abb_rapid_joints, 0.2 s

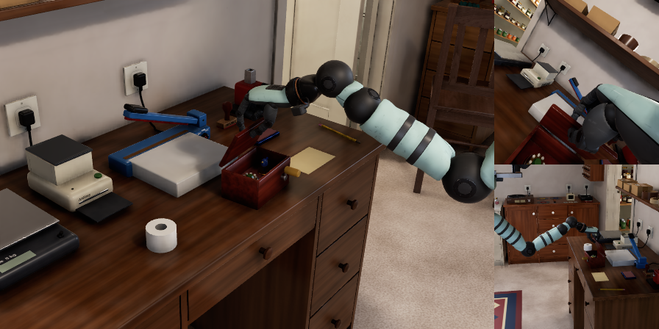R joints -11 35 88 1 -65 -1, 707 145 922, 36 6 -93, 92 16 37, 2, tips 16 34 122, 22 58 123, 5 44 72, -11 40 63, -27 38 58. Torso joints 485. Base. Camera -5 1115 1486, 52 -71 -48, -80 -61 3
MoveAbsJ [-10.8,35.5,87.9,1.5,-64.8,-1.1], vmax, fine, tool0;
g_MoveTo 1.6;
Set_thumb [15.7,34.4,122.3];
Set_index [21.5,58.5,123.3];
Set_middle [5.0,43.6,72.0];
Set_ring [-11.3,39.9,63.4];
Set_little [-27.1,37.7,57.5];
Set_torso [485.4];
Set_base [0.0,0.0,0.0];

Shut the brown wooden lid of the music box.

MoveAbsJ [-11.0,27.5,94.2,1.4,-54.8,-0.9], vmax, fine, tool0;
g_MoveTo 0.0;
Set_thumb [15.9,38.5,121.4];
Set_index [20.7,54.4,121.9];
Set_middle [5.0,43.6,69.0];
Set_ring [-11.3,39.9,60.5];
Set_little [-27.1,37.7,55.9];
Set_base [0.0,0.1,0.0];
